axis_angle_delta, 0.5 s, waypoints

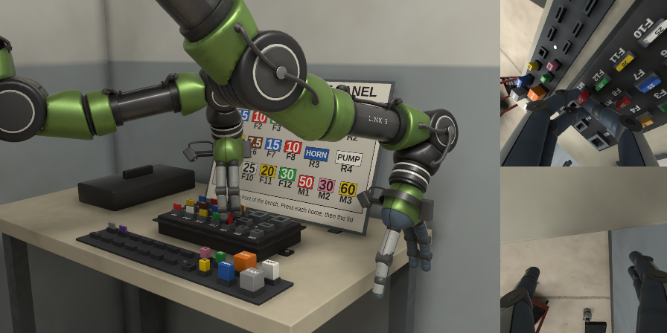R 568 -399 5, 0 0 -100, 100 0 0, 126, tips 0 -75 146, 12 74 147, -12 74 147. L 497 -93 69, -23 -25 -94, 77 54 -33, 0, tips 0 6 143, 12 -12 147, -12 5 140. Base. Camera -225 -773 376, 73 64 -22, 66 -75 -1

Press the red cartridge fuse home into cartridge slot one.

right position: 0.1 0.0 0.0
left position: -0.2 0.1 -1.3; rotation: 0.71 0.70 -0.02 0.2; thumb: 0.0 -2.8 -1.7; index: 0.0 4.0 -2.8; middle: 0.0 1.6 -1.2
base: 0.0 0.0 0.0
